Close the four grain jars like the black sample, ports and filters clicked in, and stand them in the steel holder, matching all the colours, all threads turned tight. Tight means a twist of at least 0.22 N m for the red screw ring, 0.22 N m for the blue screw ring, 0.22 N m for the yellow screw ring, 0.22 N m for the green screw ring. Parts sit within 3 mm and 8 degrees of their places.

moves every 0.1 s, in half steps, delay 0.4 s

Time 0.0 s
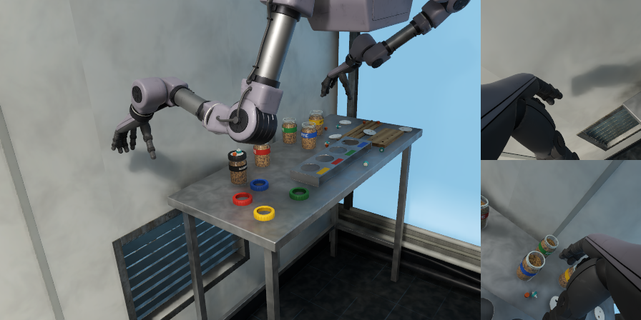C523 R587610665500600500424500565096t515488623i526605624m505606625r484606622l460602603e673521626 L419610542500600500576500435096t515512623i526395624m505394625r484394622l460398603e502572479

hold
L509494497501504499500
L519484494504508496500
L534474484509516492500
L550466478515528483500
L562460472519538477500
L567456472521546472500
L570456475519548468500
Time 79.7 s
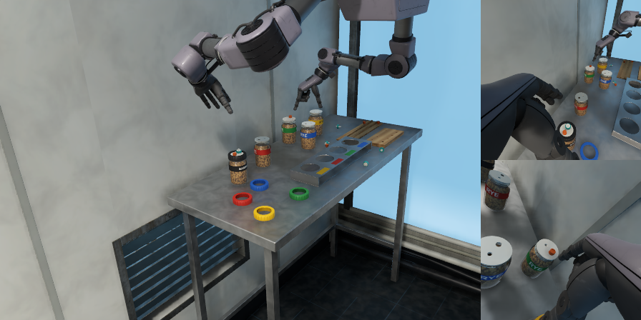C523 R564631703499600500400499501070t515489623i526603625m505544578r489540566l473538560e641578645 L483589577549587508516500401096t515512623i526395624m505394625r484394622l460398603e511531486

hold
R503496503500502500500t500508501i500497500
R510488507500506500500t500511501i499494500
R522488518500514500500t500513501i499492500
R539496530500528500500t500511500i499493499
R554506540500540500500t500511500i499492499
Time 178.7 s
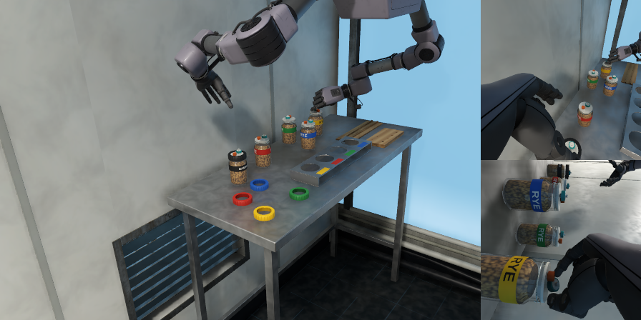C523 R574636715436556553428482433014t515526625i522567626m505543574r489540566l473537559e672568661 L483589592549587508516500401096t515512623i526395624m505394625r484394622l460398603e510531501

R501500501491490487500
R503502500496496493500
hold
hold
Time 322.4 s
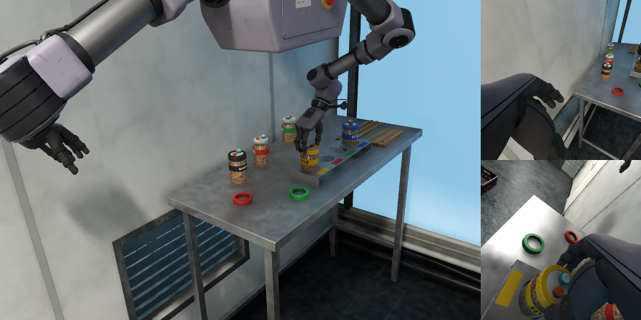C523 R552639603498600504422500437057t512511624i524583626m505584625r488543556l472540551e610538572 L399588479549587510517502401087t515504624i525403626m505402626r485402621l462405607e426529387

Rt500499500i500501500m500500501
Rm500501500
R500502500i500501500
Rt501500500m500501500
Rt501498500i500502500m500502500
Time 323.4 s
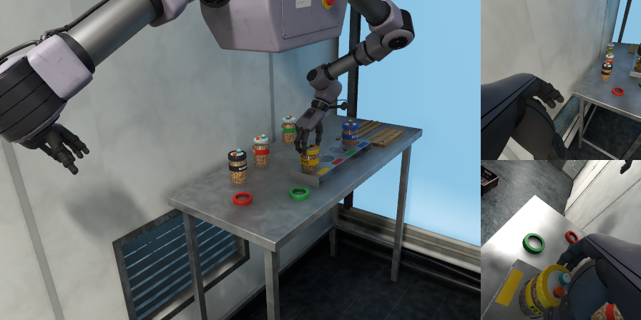C523 R553639603497600504423500436064t513507624i524586626m505587625r488543556l472540551e610539572 L399589479549587510517502401087t515504624i525403626m505402626r485402621l462405607e426529387

Ri500498500m500498500r500500503l500499503
R501498501i500497500m500497500l500499502
Rm500497500
Rl500500501
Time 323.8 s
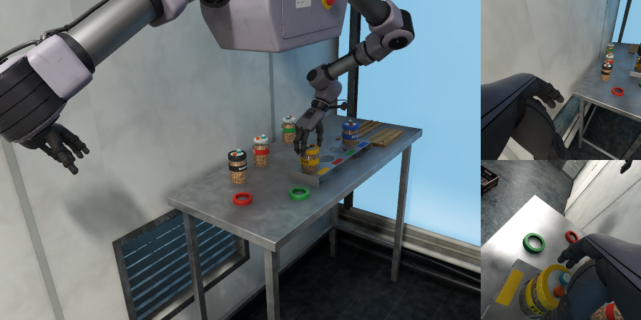C523 R553639603497600504423500436083t515499624i525597626m505597625r489540563l473538556e610539572 L399588479549587510517502401087t515504624i525403626m505402626r485402621l462405607e426529387

hold
hold
R500492500t500499500i500501500m500501500
R500482500
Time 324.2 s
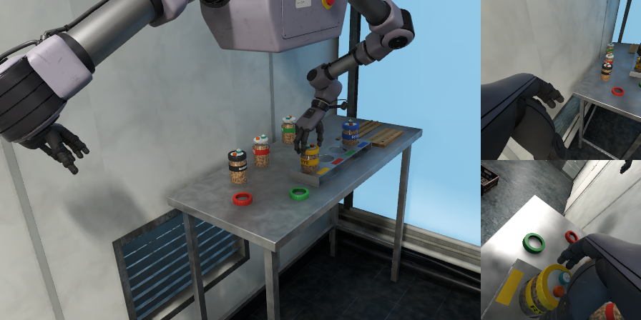C523 R553639603497600504423500436079t515500624i525594626m505594625r489540566l473537559e610538572 L399588479549587510517502401087t515504624i525403626m505402626r485402621l462405607e426529387

R500464500
R494450497
R476450487
R457458472
R435482457497500500500
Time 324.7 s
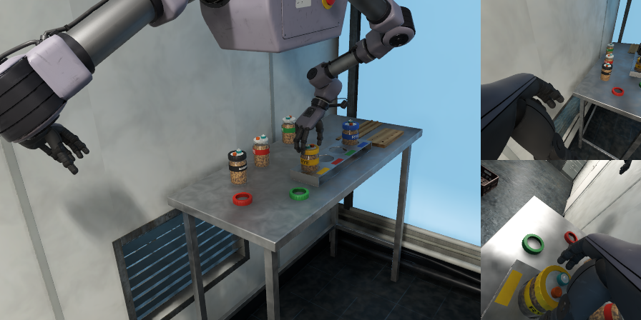C523 R553637603498600504423501436080t515499624i525594626m505594625r489540566l473538560e612533576 L399588479549587510517502401087t515504624i525403626m505402626r485402621l462405607e426529387

R424506451
R413526445
R415534448499502499500
R414542446
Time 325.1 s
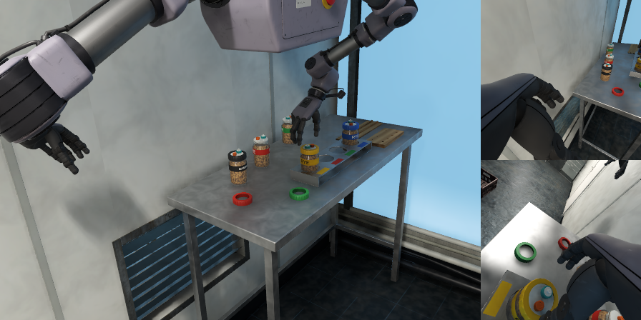C523 R547627599498600504423501436081t515499624i525594626m505595625r489540566l473538560e613526579 L399589479549587510517502401087t515504624i525403626m505402626r485402621l462405607e426529387

R410550445
R407552442499500499500
R406554440
R404554439499500499500
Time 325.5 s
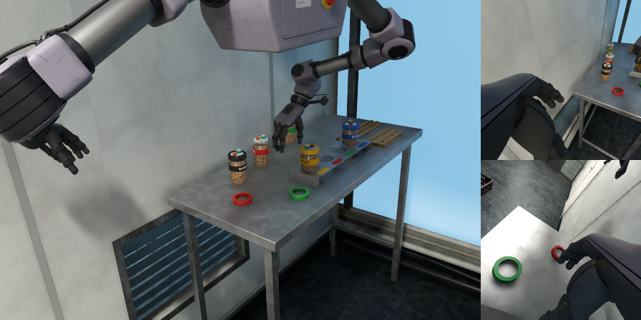C523 R529632588499600502423500437081t515499624i525594626m505595625r489540566l473538560e603556557 L399589479549587510517502401087t515504624i525403626m505402626r485402621l462405607e426529387

R410552442
R421544451
R435536460500500500500
R453528470
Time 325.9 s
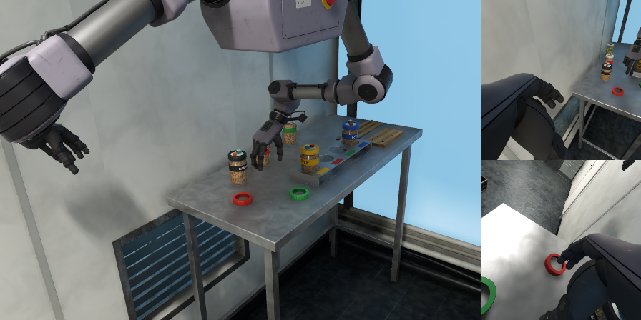C523 R510644576499600501423500437081t515499624i525594626m505595625r489540566l473538560e577574536 L399588479549587510517502401087t515504624i525403626m505402626r485402621l462405607e426529387

R467520479
R483510488
R493502496
hold
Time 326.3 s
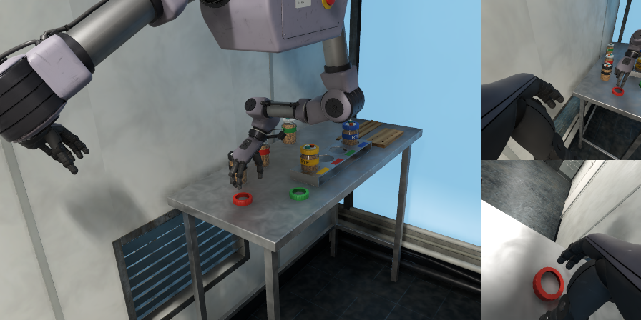C523 R494653566500600500423500437081t515499624i525594626m505595625r489540566l473538560e559579526 L399588479549587510517502401087t515504624i525403626m505402626r485402621l462405607e426529387

hold
hold
R501508501499500499500
R501516501
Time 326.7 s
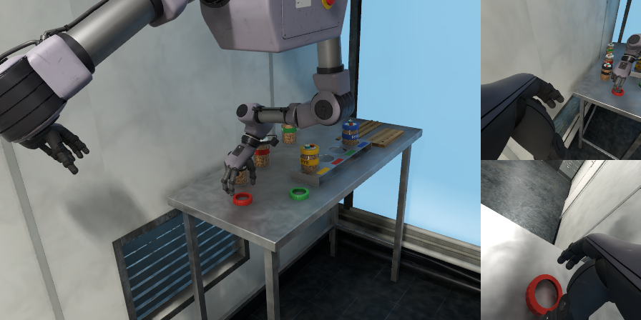C523 R491655564500600501423500437081t515499624i525594626m505595625r489540566l473538560e557579525 L399588479549587510517502401087t515504624i525403626m505402626r485402621l462405607e426529387

R500522503
R501526501
R501528501
R500528500t500502500m500498500
R500524500t500506500i500496500m500495500
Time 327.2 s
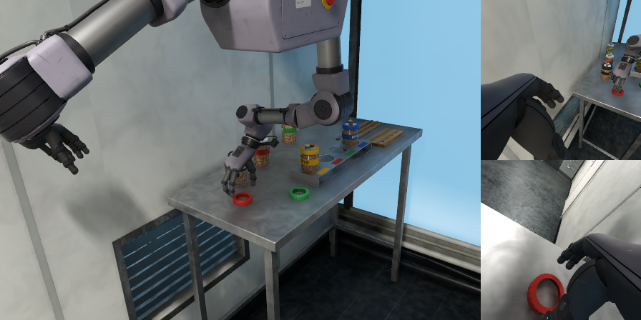C523 R491657564500600500423500437081t515499624i525594626m505595625r489540566l473538560e556579526 L399588479549587510517502401087t515504624i525403626m505402626r485402621l462405607e426529387

R500520500
R500512500t500505500m500495500
Rt500505500i500496500m500495500
Rt500505500m500495500
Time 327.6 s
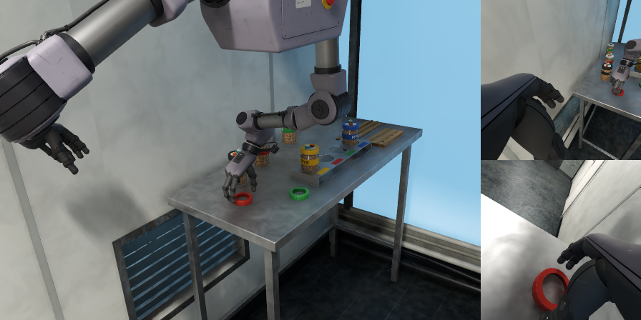C523 R491663564500600500423500437079t515500624i525594626m505594625r489540566l473538560e554579528 L399588479549587510517502401087t515504624i525403626m505402626r485402621l462405607e426529387

Rt500505500i500496500m500495500
Rt500505500i500496500m500495500
Rt500499500i500496500m500500499
Rt500499500i500496500
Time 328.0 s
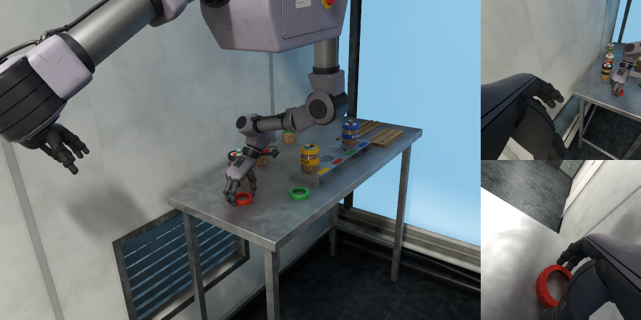C523 R491665564500600500423500437067t515507624i524589626m505587625r489540566l473538560e554579528 L399588479549587510517502401087t515504624i525403626m505402626r485402621l462405607e426529387

Ri500496500m500501500
Rt500502500i500501499
Rt501513500i500496500m500495500r500500499l500500499
R500496500t501524497i499491499m500489498r500500497l500500497
R501480501t502530495i499485499m500485497
R504460507500498500500r500500497
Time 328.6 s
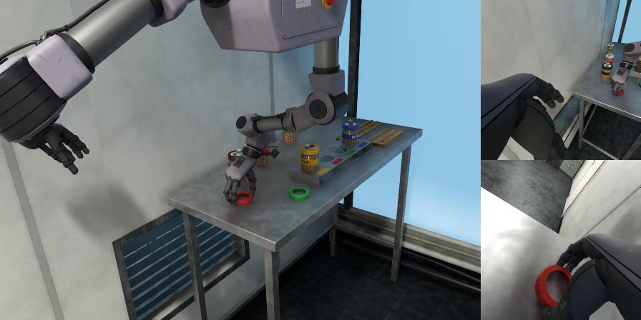C523 R491665564500600500423500437063t515507624i524583626m505586625r489540566l473538560e554579528 L399588479549587510517502401087t515504624i525403626m505402626r485402621l462405607e426529387

R515442522500494500500t502529495i499483498m500483497r500500497l500500498
R530432541499490499500l500500498
R550438565499486499500r500500497l500500498
R564448585500484500500r500501497l500500498
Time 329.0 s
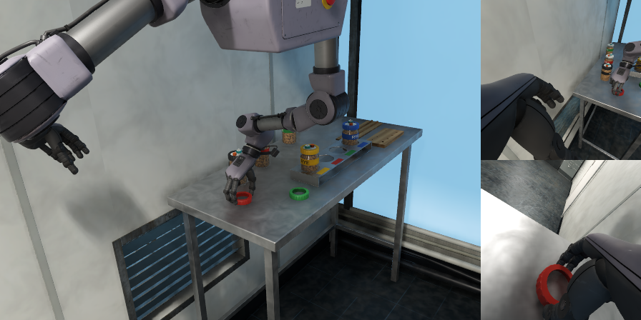C523 R491662564500600500423500437058t515511624i524584625m505585625r489540563l473538557e555579528 L399588479549587510517502401087t515504624i525403626m505402626r485402621l462405607e426529387

R571456596500482500500
R566458597499482499500r500501498l500501498
R556460601499480499500
R543458610500480500500
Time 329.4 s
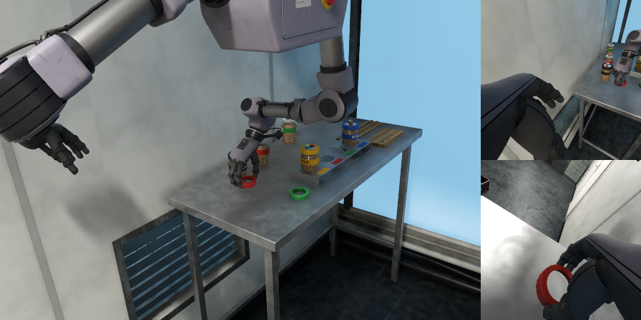C523 R499649574501600500428500430058t514511624i524583625m505584625r489540560l473538555e566577539 L399588479549587510517502401087t515504624i525403626m505402626r485402621l462405607e426529387

R519458617500480500500t503530495r500501499l500501499
R499458616500482500500
R486460614500482500500
R487462611501484499500t504530494r500501499l500501499
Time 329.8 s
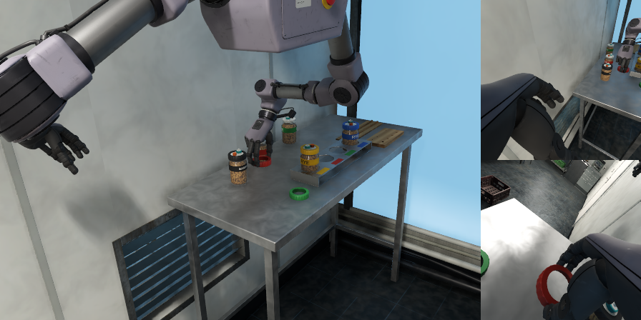C523 R512640595501600500439501421058t514511624i524583625m505584625r488541557l473539553e574570561 L399589479549587510517502401087t515504624i525403626m505402626r485402621l462405607e426529387

R485472601501486499500
R487486583501490499500
R493506551500492497500
R496520525
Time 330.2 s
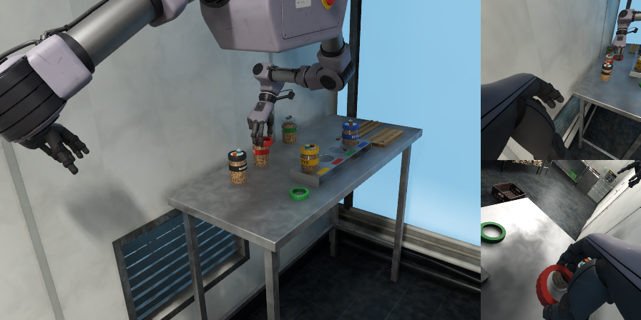C523 R512631620500600500450500414058t514511624i524583625m505584625r488542556l472539552e561565579 L399589479549587510517502401087t515504624i525403626m505402626r485402621l462405607e426529387

R498520507501498499500
R498512504
hold
R500500500
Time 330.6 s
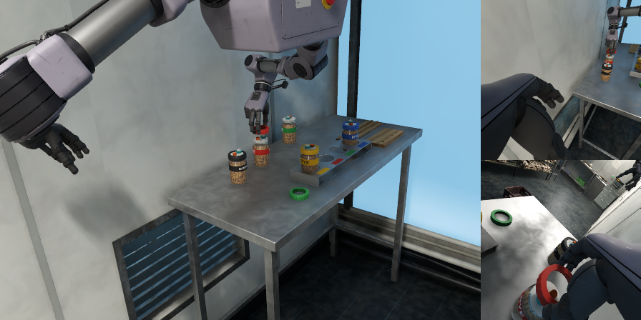C523 R510629635501600500456500410058t515511624i524583625m505584625r488543556l472540551e546559589 L399588479549587510517502401087t515504624i525403626m505402626r485402621l462405607e426529387

hold
hold
R500502500501500499500
R499504496506500497500
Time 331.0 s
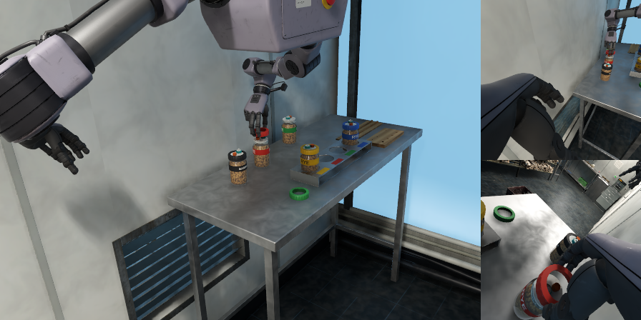C523 R510632636501600500456501410058t515511624i524583625m505584625r488543556l472540551e544559589 L399588479549587510517502401087t515504624i525403626m505402626r485402621l462405607e426529387

R497508491511500495500
R497510491516500493500t502530495
R497510491517500492500
R497510491517500492500
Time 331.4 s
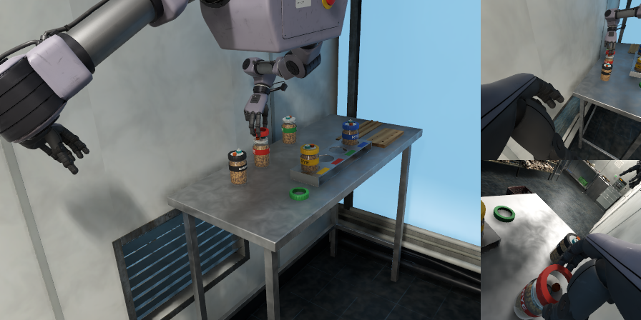C523 R510632636502600501456502410058t515511624i524583625m505584625r488543556l472540551e545559588 L399588479549587510517502401087t515504624i525403626m505402626r485402621l462405607e426529387

R497512491517500492500
R499512496513500493500
R499512499507498496500
R500508503
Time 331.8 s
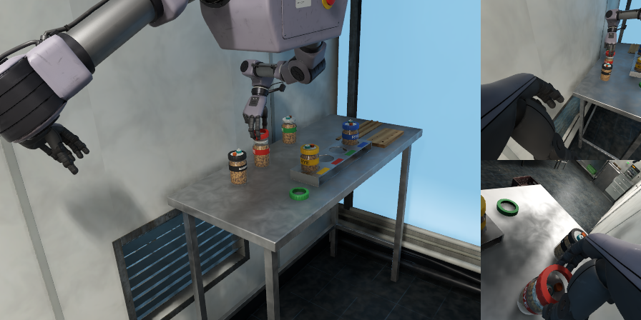C523 R510634634507599512457514411058t515511624i524583625m505584625r488543556l472540551e548564582 L399588479549587510517502401087t515504624i525403626m505402626r485402621l462405607e426529387

R503504506
R505504509494500503500
R504506510484500507500
R504506510477500511500
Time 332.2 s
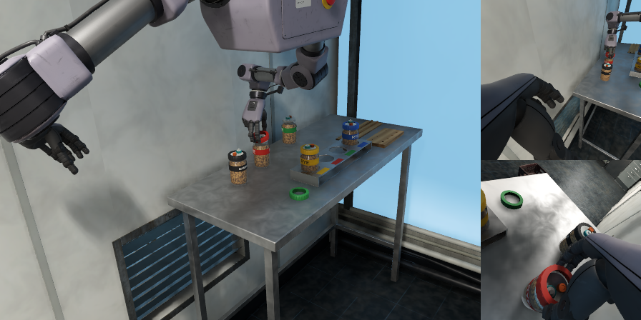C523 R509636634511597520458523412058t515510625i524583625m505584625r488543556l472540551e548566579 L399588479549587510517502401087t515504624i525403626m505402626r485402621l462405607e426529387

R503508509474500513500
R503508503480500511500
R500506500
hold
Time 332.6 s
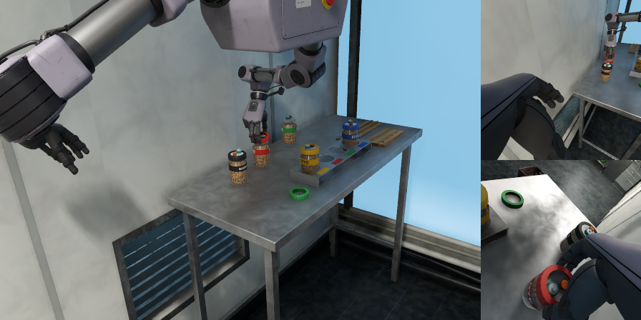C523 R510637635508599513457515411058t515510625i524583625m505584625r488543556l472540551e545562584 L399588479549587510517502401087t515504624i525403626m505402626r485402621l462405607e426529387

R499504499
hold
hold
R502510496500502500500t503536492i499483498m500483496
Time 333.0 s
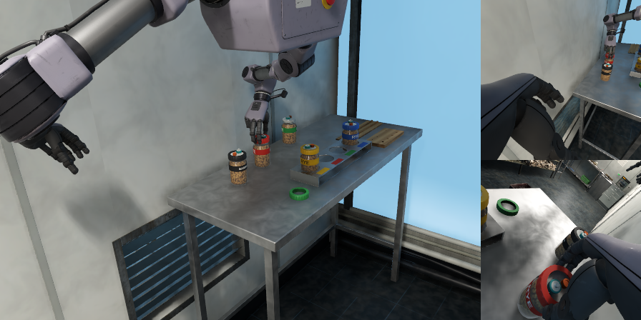C523 R510639635502600502457502410058t515510625i524582625m505583625r488543556l472540551e540558589 L399588479549587510517502401087t515504624i525403626m505402626r485402621l462405607e426529387

R503516494499502501500t503541489i499480497m500480495
R504520493499500501500
R505522490499504501500t504541489
R503522489499534501500t504541489
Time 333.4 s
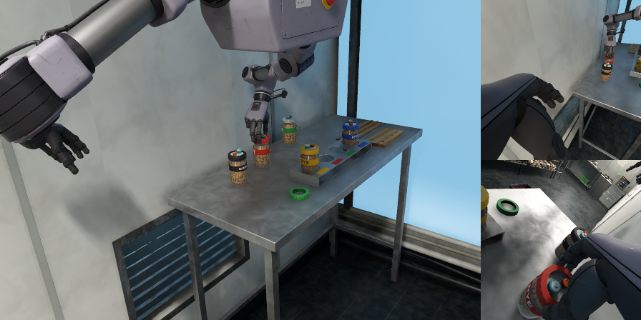C523 R510639636501600502457502410058t515510625i524582625m505583625r488543556l472540551e540558589 L399589479549587510517502401087t515504624i525403626m505402626r485402621l462405607e426529387

R503522489500566500500
R505522487499592499500
R505522487499610499500
R503522489500618500500
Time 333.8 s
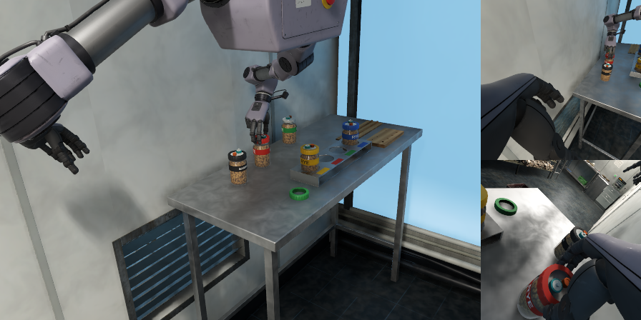C523 R510639636500600501448500414057t514511624i524583625m505584625r488543556l472540551e543558589 L399589479549587510517502401087t515504624i525403626m505402626r485402621l462405607e426529387

R503522489500620500500
R505522490499614501500
R505522490499606501500
R505522490500604500500
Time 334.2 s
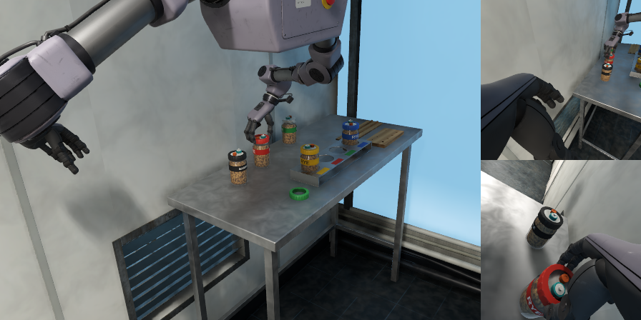C523 R510639635501600501404501471057t514511624i524583625m505584625r488543556l472540551e568564578 L399589479549587510517502401087t515504624i525403626m505402626r485402621l462405607e426529387

R505522490500606500500
R505522490500604500500
R506522492500606500500
R506522492499610499500
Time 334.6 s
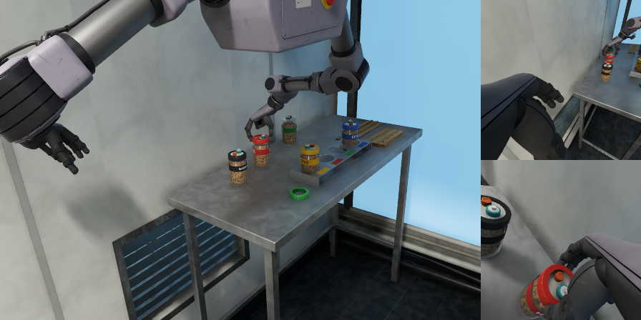C523 R509640635500600500412501547057t514511624i524583625m505584625r488543556l472540551e577569562 L399589479549587510517502401087t515504624i525403626m505402626r485402621l462405607e426529387

R506524492499614499500
R506524492500618497500
R507522490500618497500
R507522490499614499500
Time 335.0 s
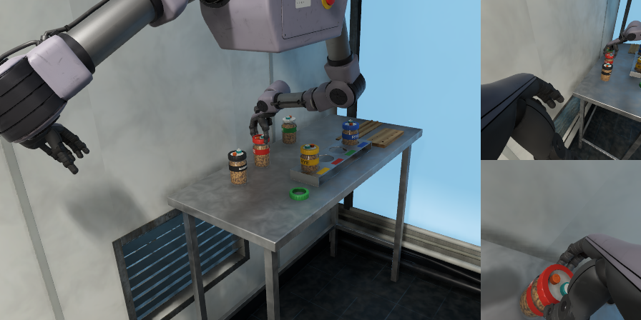C523 R509640636499600499468500595057t514511624i524583625m505584625r488543556l472540551e567576549 L399588479549587510517502401087t515504624i525403626m505402626r485402621l462405607e426529387

R507522490499602499500
R507520490497582497500
R504510493497546497500
R502502496t502528495i499487499m500486498
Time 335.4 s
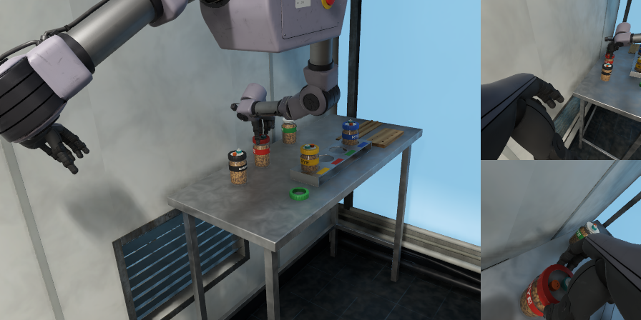C523 R509640636498600500549500587057t514511624i524583625m505584624r488543556l472540551e547578549 L399588479549587510517502401087t515504624i525403626m505402626r485402621l462405607e426529387

R502502496t500507500i500497500m500497500
Rt500499500i500501500m500500499
Rm500500499
Rt500499500m500501500
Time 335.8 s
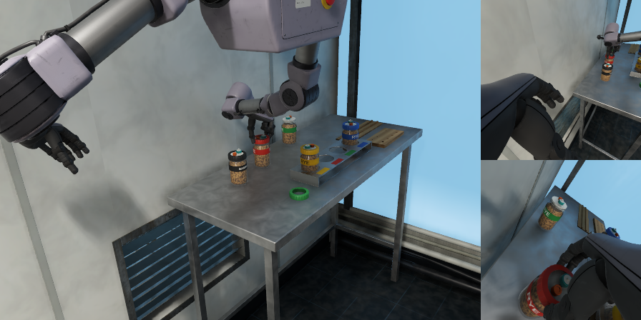C523 R509639636499600500577501563057t514511624i524583625m505584625r488543556l472540551e538576555 L399589479549587510517502401087t515504624i525403626m505402626r485402621l462405607e426529387

Ri500501500
Rt500497500i500503500m500503501
Rt501492499i501507500m500507500r500499504l500499503
Rt501495500i501507500m500506500r500499505l500499504
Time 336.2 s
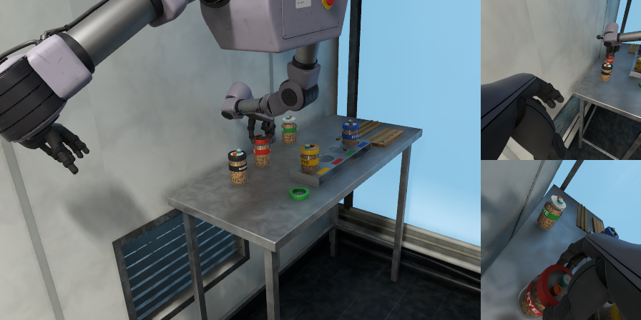C523 R509640636500600500577501563062t514508624i524585625m505586624r488543556l472540551e538576555 L399588479549587510517502401087t515504624i525403626m505402626r485402621l462405607e426529387

Rt501498500i500503500m500503500r500499505l500499504
R500500500500490500500t500499500i500501500m500502500r500499505l500499505
R500500500500460500500t500497500i500502500m500503500r500499505
R500500500500428500500t500497500i500502500m500502500r500499504l500499504
R501502499501404501500
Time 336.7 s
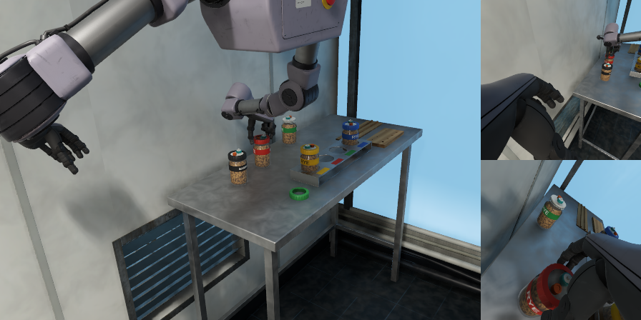C523 R509640636500600500577501563075t514502624i525592625m505592625r488542560l473539554e538576555 L399588479549587510517502401087t515504624i525403626m505402626r485402621l462405607e426529387

R500500497501388501500m500499500
R500498497501382501500r500500501
R500498500501384501500
R500498500500386503500
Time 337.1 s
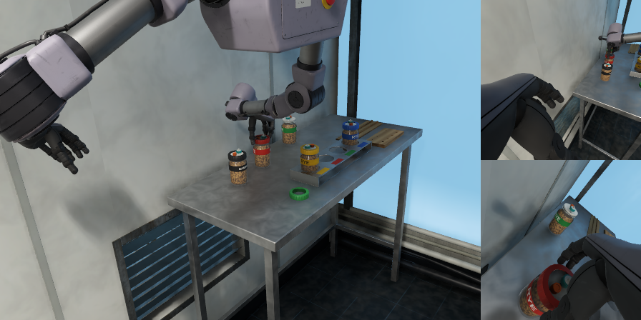C523 R509640636500600499551501586079t514500624i525593625m505595625r489540565l473538559e548578549 L399588479549587510517502401087t515504624i525403626m505402626r485402621l462405607e426529387

R501498499500388503500
R501498499500394503500
R500498500499396501500
R500498500499396501500
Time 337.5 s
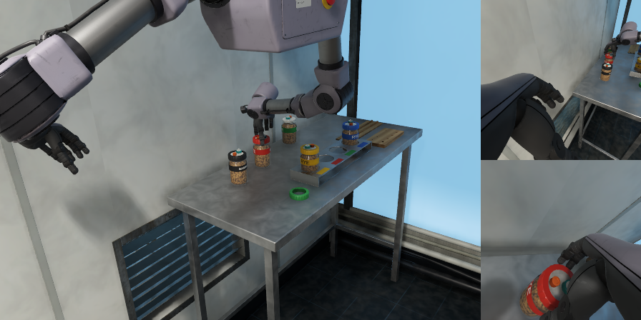C523 R509640636501600499469501595079t515500624i525593625m505594625r489540566l473538560e568575550 L399588479549587510517502401087t515504624i525403626m505402626r485402621l462405607e426529387

R501498501499394501500
R503498500499390501500
R501496501499384501500
R499496501497382503500
